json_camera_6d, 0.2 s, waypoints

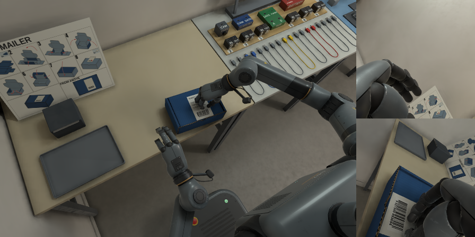R 114 -55 976, -12 42 90, -98 7 -16, 9, tips 18 34 123, 25 60 125, 6 60 125, -13 40 67. L -48 63 805, -48 -50 72, 18 74 64, 41, tips 17 -18 123, 26 -75 125, 6 -76 124, -13 -40 67. Base. Camera 1791, 7 -42 -90
{"right": {"position": [0.114, -0.055, 0.976], "rotation": [0.132, 0.904, -0.406, -0.984, 0.072, -0.160], "gripper": 0.009, "thumb": [0.018, 0.034, 0.123], "index": [0.025, 0.060, 0.125], "middle": [0.006, 0.060, 0.125], "ring": [-0.013, 0.040, 0.067]}, "left": {"position": [-0.048, 0.063, 0.805], "rotation": [0.858, -0.441, 0.265, 0.184, 0.744, 0.642], "gripper": 0.041, "thumb": [0.017, -0.018, 0.123], "index": [0.026, -0.075, 0.125], "middle": [0.006, -0.076, 0.124], "ring": [-0.013, -0.040, 0.067]}, "base": [0.000, 0.000, 0.000]}

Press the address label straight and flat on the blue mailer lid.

{"right": {"position": [0.100, -0.089, 0.992], "rotation": [0.132, 0.903, -0.410, -0.984, 0.070, -0.162], "gripper": 0.010, "thumb": [0.017, 0.033, 0.123], "index": [0.025, 0.060, 0.125], "middle": [0.006, 0.061, 0.125], "ring": [-0.013, 0.041, 0.066]}, "left": {"position": [-0.048, 0.063, 0.805], "rotation": [0.859, -0.433, 0.274, 0.171, 0.746, 0.643], "gripper": 0.041, "thumb": [0.017, -0.018, 0.123], "index": [0.026, -0.075, 0.125], "middle": [0.006, -0.075, 0.124], "ring": [-0.013, -0.040, 0.067]}, "base": [0.000, 0.000, -0.001]}
